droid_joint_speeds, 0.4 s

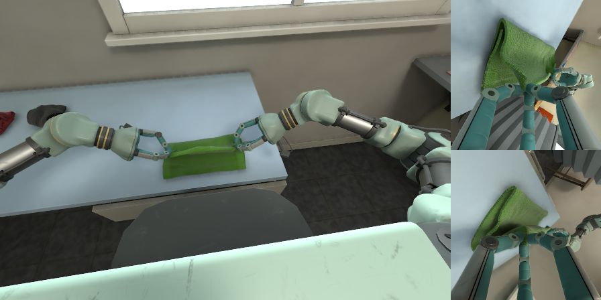R joints 50 54 -62 114 123 -61 -42, 421 -99 896, -1 82 -57, -14 57 81, 5, tips 0 -12 145, 7 5 143, -11 3 143. L joints 54 58 -67 112 -82 59 -21, 422 125 898, -1 -82 -57, 79 -35 50, 2, tips 0 8 143, 6 -10 143, -8 2 142. Torso joints 342. Base. Head -8 56. Camera 95 -10 1365, 55 -8 -83, -14 -99 0

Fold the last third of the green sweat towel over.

[-0.20, -0.01, 0.09, 0.01, -0.10, 0.01, -0.55, 0.97, 0.000, 0.003, -0.001, 0.000, 0.000, 0.000, 0.000, 0.000, 0.000, -0.15, 0.01, 0.00, 0.02, -0.03, -0.12, -0.52, 0.96, 0.000, 0.000, 0.000, 0.000, 0.000, 0.000, 0.003, 0.001, -0.001, 0.000, 0.000, 0.000, 0.000, 0.00, 0.00]
